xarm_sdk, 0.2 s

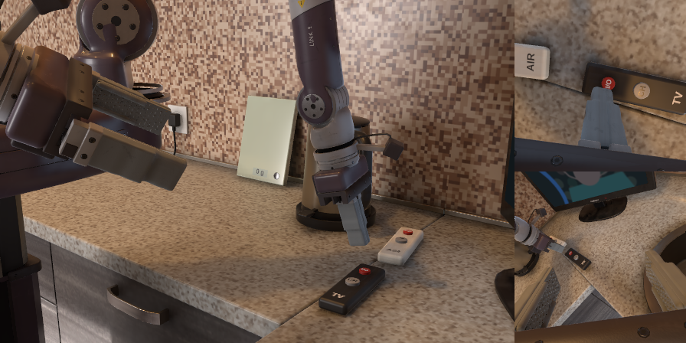R 335 19 1180, 41 80 -44, 79 -55 -27, 94. L 312 435 954, 25 13 -96, 12 -99 -10, 0. Camera 712 -300 1282, -62 74 -26, 77 64 0
right.set_servo_cartesian([334.6, 18.9, 1179.7, -148.3, -58.6, 27.1])
right.set_gripper_position(850)
left.set_servo_cartesian([312.5, 435.3, 954.2, -174.0, -15.1, 5.2])
left.set_gripper_position(0)

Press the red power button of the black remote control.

right.set_servo_cartesian([335.1, 19.0, 1179.5, -148.3, -58.6, 27.1])
left.set_servo_cartesian([329.8, 436.8, 941.1, -174.0, -15.3, 5.2])
